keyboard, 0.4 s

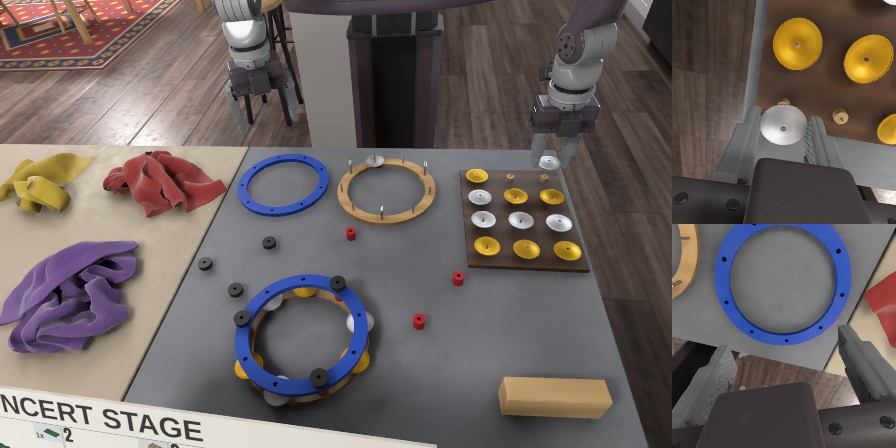R -180 441 734, 1 100 0, -95 1 -30, 94. L 353 530 653, 1 100 -1, -99 1 13, 41. Base. Camera 592, -7 71 70, 99 10 0

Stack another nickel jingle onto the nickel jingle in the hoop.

L> a72 r23 w22 x4
